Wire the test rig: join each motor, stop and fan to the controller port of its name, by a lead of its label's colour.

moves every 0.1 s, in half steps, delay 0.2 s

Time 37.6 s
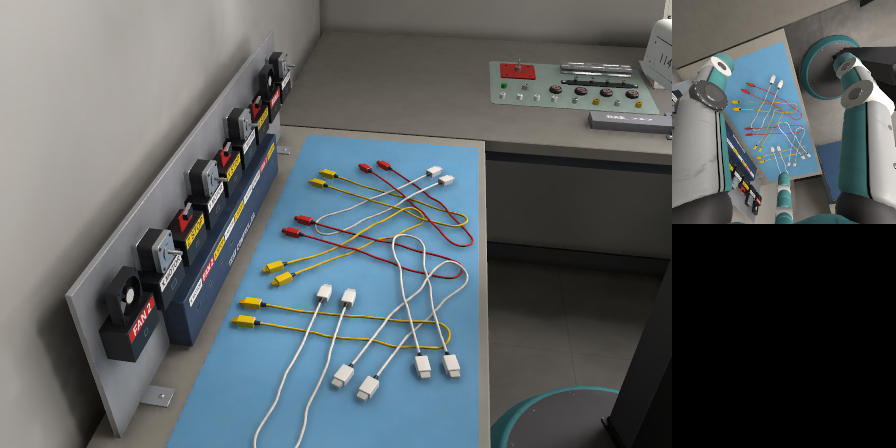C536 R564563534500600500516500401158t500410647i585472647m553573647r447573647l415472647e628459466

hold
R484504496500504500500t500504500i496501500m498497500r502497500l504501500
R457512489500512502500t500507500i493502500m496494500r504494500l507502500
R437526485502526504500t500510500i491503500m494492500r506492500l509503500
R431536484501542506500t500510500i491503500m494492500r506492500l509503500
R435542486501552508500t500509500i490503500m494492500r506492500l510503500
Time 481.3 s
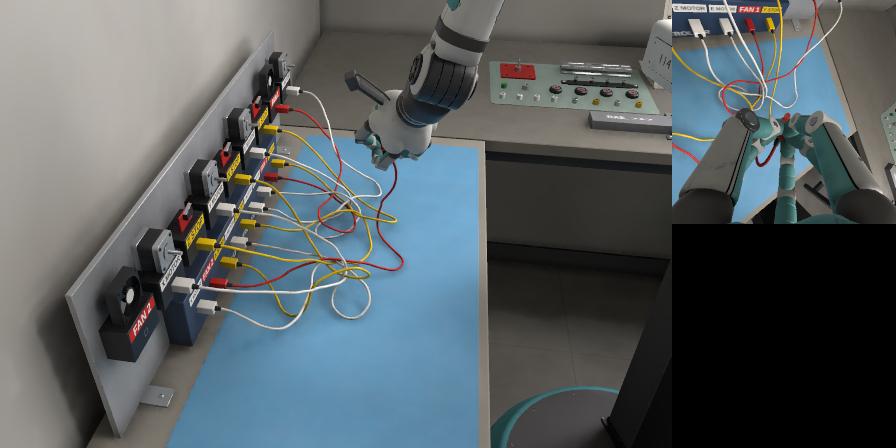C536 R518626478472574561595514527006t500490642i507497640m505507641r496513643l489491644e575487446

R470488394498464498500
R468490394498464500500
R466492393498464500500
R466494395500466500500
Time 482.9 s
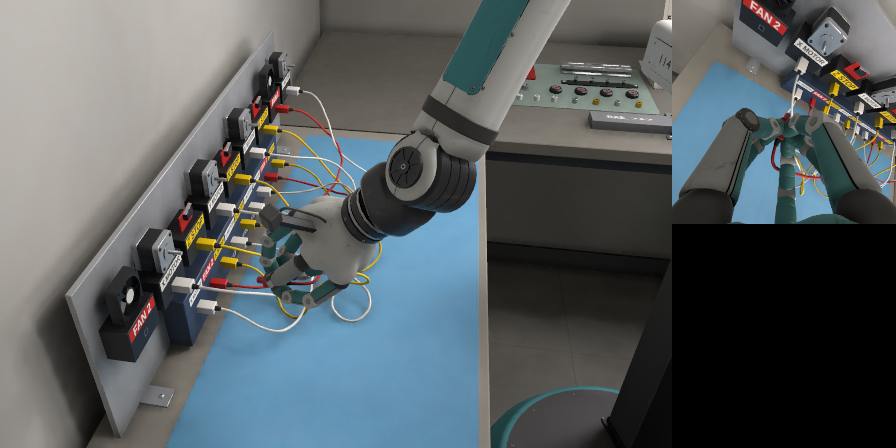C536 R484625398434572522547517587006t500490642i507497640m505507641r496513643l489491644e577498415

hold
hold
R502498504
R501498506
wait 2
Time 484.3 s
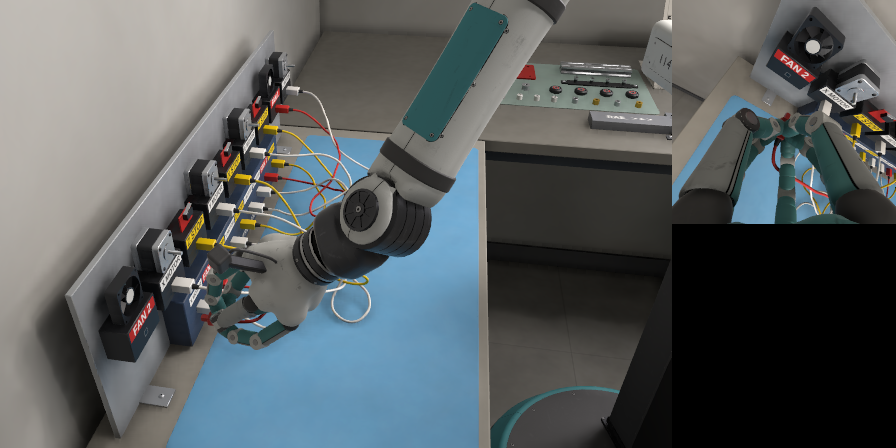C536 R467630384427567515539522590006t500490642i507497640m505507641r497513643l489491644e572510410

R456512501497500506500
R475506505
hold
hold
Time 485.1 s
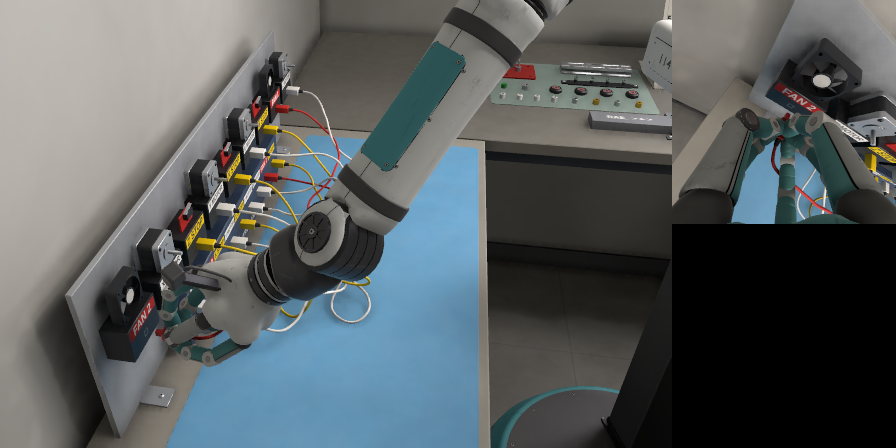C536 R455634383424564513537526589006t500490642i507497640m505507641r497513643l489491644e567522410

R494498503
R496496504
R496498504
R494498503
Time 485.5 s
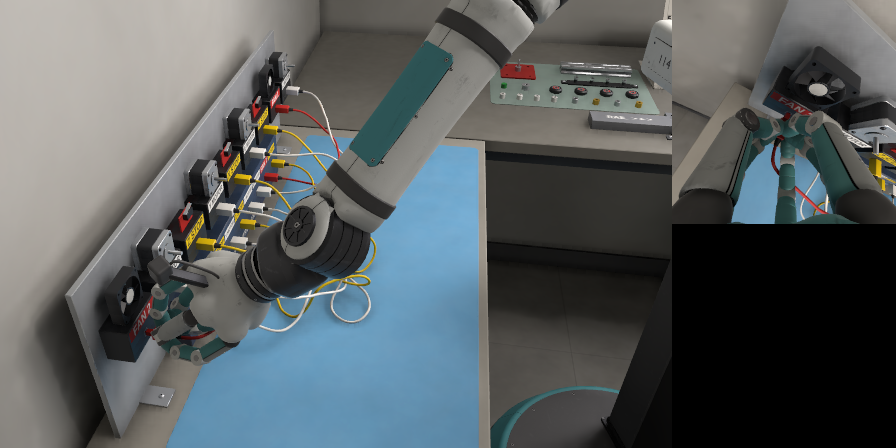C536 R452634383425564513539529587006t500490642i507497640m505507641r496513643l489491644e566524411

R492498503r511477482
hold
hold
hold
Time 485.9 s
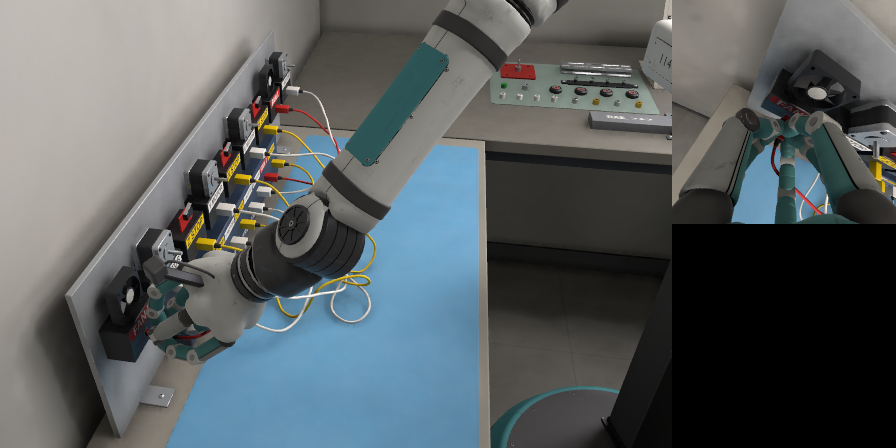C536 R451634383425564513540529587006t500490642i507497640m505507641r496513643l489491644e565525412

R494498503
R490498503t500523482i472510472m481474470r517468467l534518466
R487498505t500529474i465512460m477468458r521462454l540521453
R483500504t500529473i465511459m477468456r522462452l540521451
R481500504
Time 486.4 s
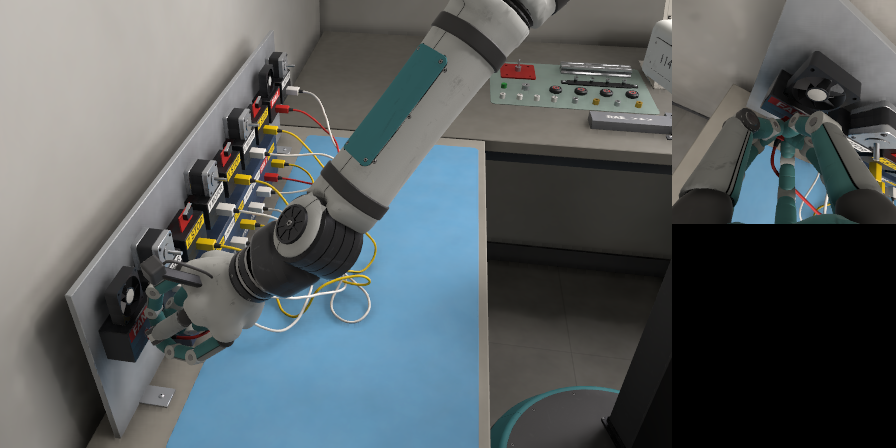C536 R450634383425565513540529587005t500491641i506498640m505508641r497513643l489491643e565526412

R483500504i465511459l540522451
R481500504
R479502504
R479500504
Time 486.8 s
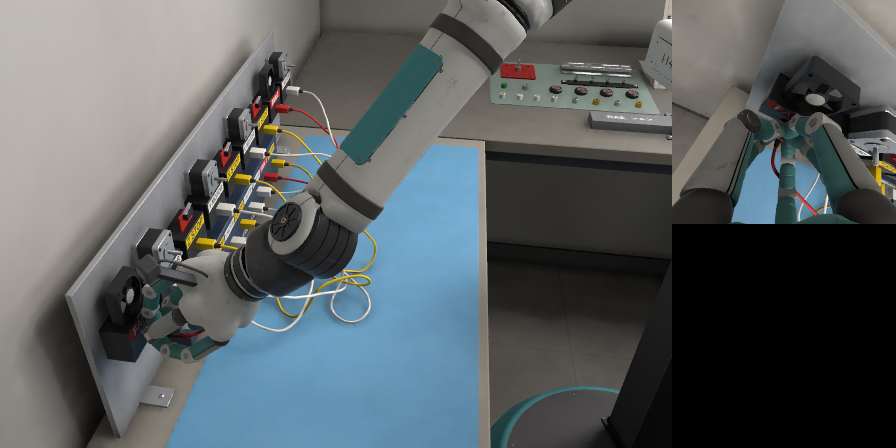C536 R449634383425565513540529587004t500492641i506499639m505508641r497513643l490491643e565528412

hold
hold
R490500503t500525478i468510465m479469463r520464459l538520457
R498498502t500522481i470509470m480471467r518466464l536519462
R500498502t500521483i472509473m481473471r517467467l534519466
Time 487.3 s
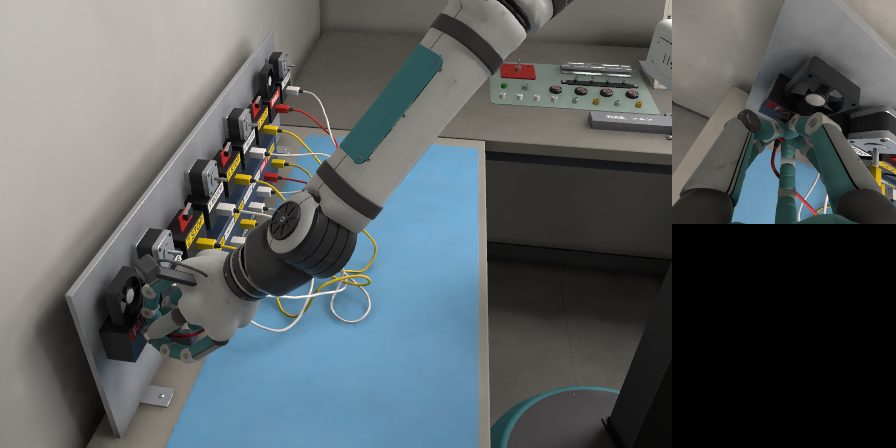C536 R449634383425565513540528587004t500492641i506499639m505508641r497513643l490491643e564528412

Rt500520485i473508475m482474473r516469470l533518468
Rt500519485i474508476m482475474r516469471l532518469
Rt500519486i475508477m483476475r515470472l531517471
Rt500516488i478507481m484478479r514472476l528516475
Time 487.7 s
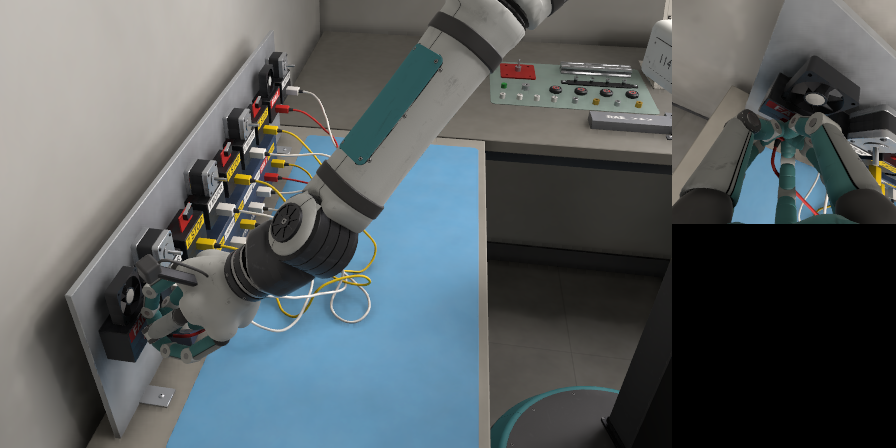C536 R449634383425565513540529587004t500492641i506498640m505507641r497513643l490491643e565526412

Rt500511492i484505488m488483486r510478483l522514482
R498496504t500508495i488504492m491487490r507481488l518512487
R500496504t500506496i491503494m493490492r505484490l515511489
R502498504500500502500t500505497i493502495m494492494r504485491l513510491
R504500504503500512500t500504498i494502497m495493496r503487493l511509493
R504500504503500525500t500503498i495502497m496494496r502488494l510508493
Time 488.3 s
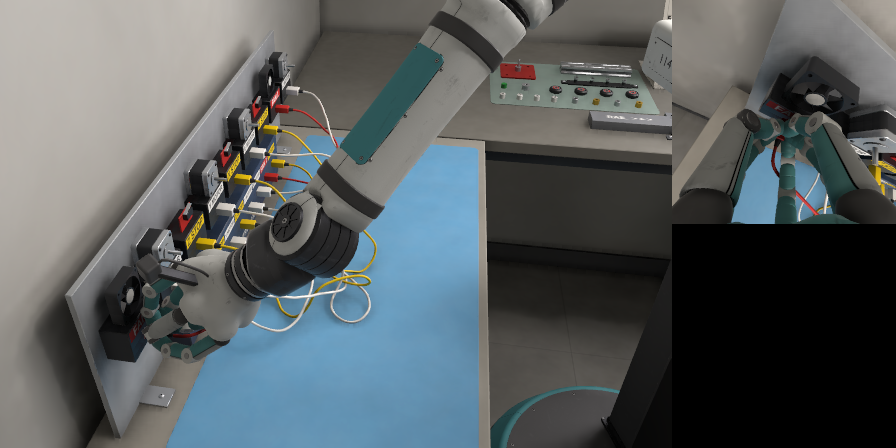C536 R449634383425565513539529587006t500490642i507498641m505508642r497514644l489492644e565526412

R504502504505500531500t500504498m496495496l510509493
R504502502505500531500t500492503i510497505m506508504r493503503l493502502
R506500503503500529500t500488503i514496505m508511504r490507503l488501502
R508498503503500525500t500487503i515496504m508512504r487510503l484500502
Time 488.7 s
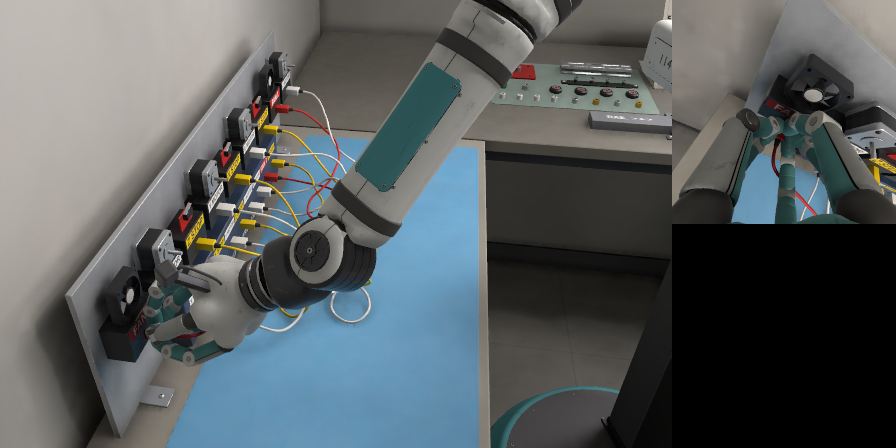C536 R450634383416553514535532588007t500489643i508497642m506508642r496514644l488491645e565528410

R512496501502500516500r487508502l486501501
R518494500t500499501i503499501m501502501r491504502l496501501
R522490499t500498500i503499500m502502500r492504500l499500500
R528486499t500495500i505498501m503504500r493506500l499498500
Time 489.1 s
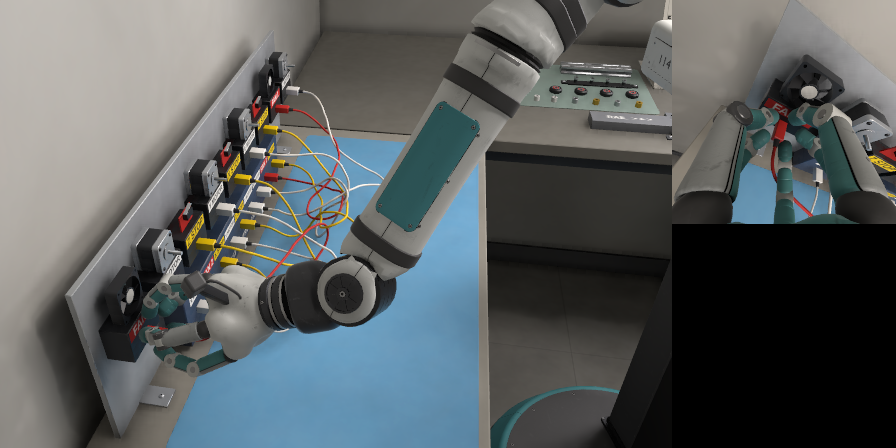C536 R451633383409538515529535589033t500476647i522493646m514519647r485522647l474492647e566532408

R534474498500500498500t500494500i506498500m504505500r494507499
R543460497501500492500
R559440495504500480500r498503500
R579430493505500470500t500498500r503499500l499500500
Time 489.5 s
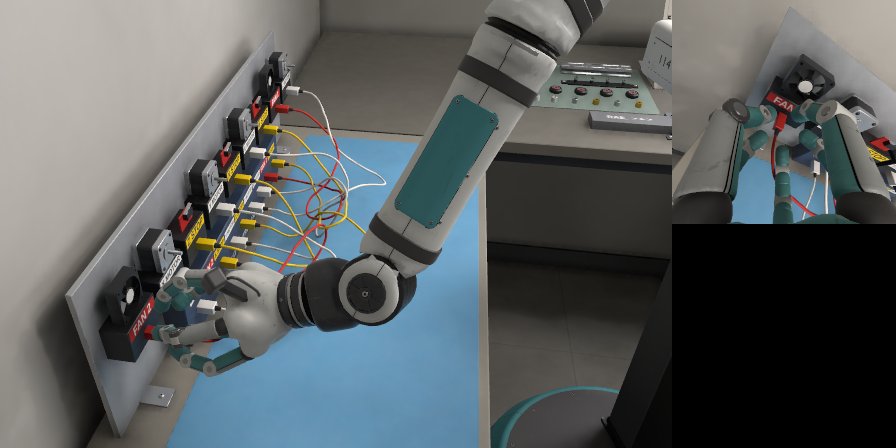C536 R456630383409538515529535589045t500472647i527491647m516523647r478527647l472491647e568526407

R591428494502500464500t500495500i504499500m503504500r503500500l496499500
R593436495499498460500t500492500i507498500m505506500r501502500l493498500
R587446494496496465500t500490500i510497500m506509500r497505500l490497500
R575456495495496475500t500492500i509497500m505508500r496506500l491497500
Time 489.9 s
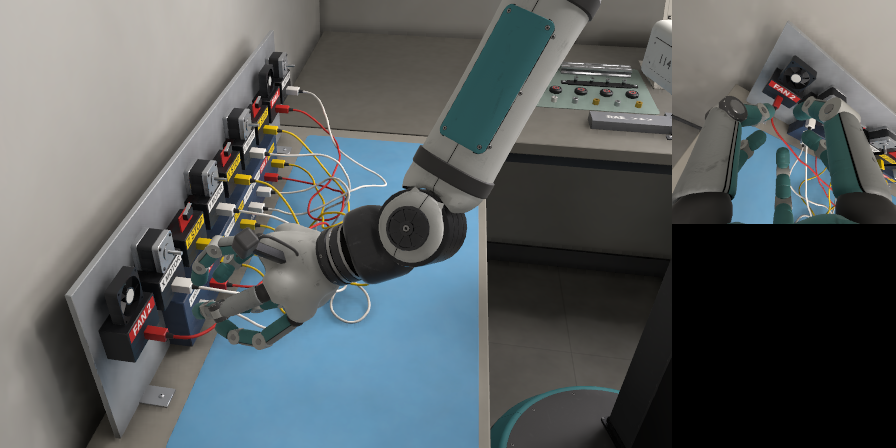C536 R472617381417554516535527590050t500468647i530490647m518525647r478528647l470490647e577504408

R559468497496496483500
R545478497m502502500
R526488499500500496500
R508494501500500498500
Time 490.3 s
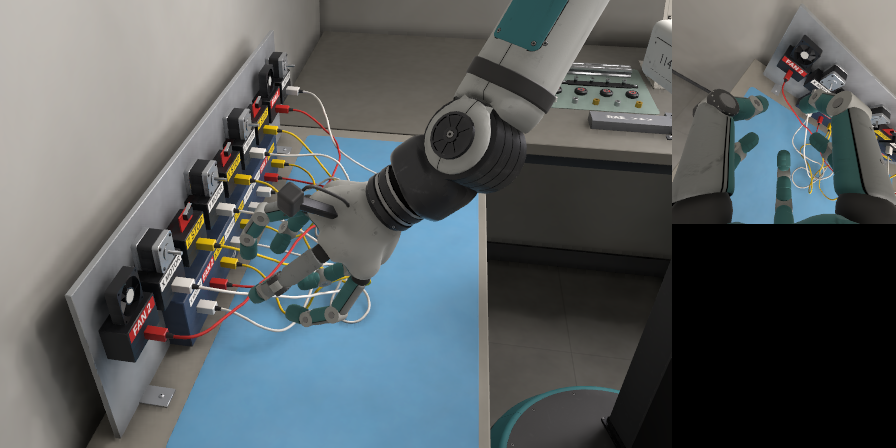C536 R488608379429569511536523590068t500458647i540487647m524534647r475534647l460487647e587488412

hold
hold
hold
hold
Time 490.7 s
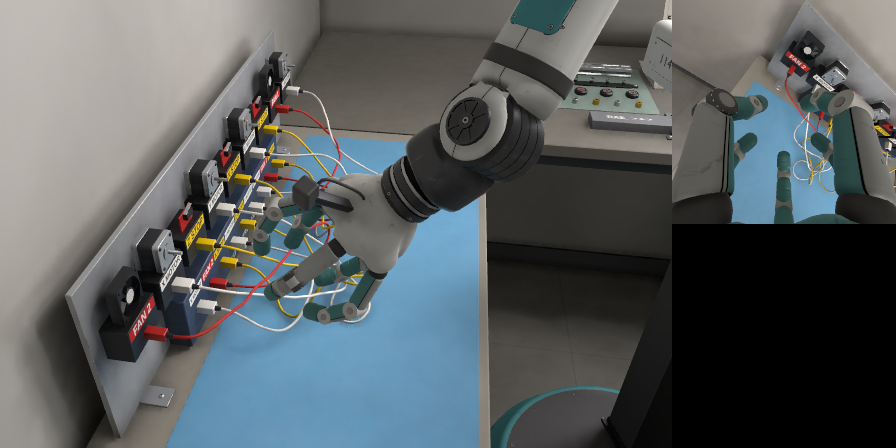C536 R491607378430570511536522591070t500457647i541487647m525534647r474535647l459487647e589486413

hold
hold
hold
hold
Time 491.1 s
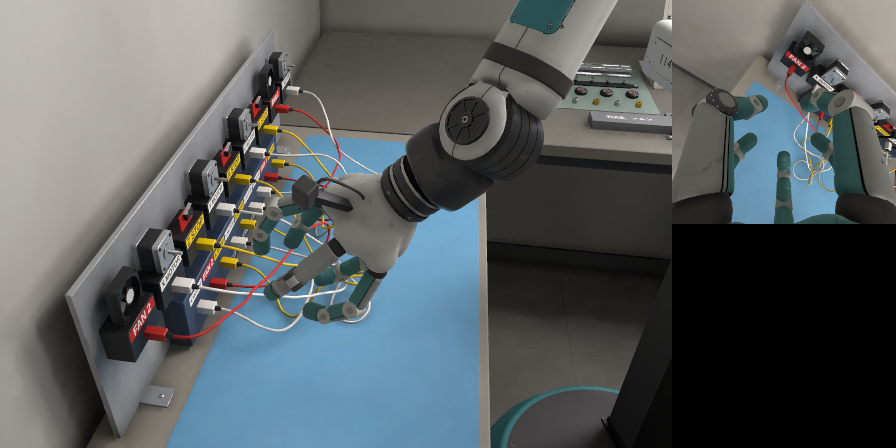C536 R491607379430570511536522591070t500457647i541487647m525534647r474535647l459487647e589486413

hold
hold
hold
hold
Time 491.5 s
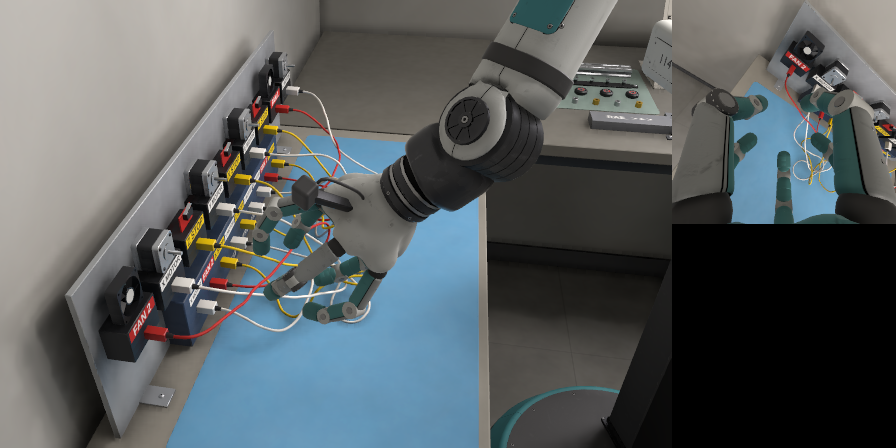C536 R491607379430570511536522591070t500457647i541487647m525534647r474535647l459487647e589486413

done
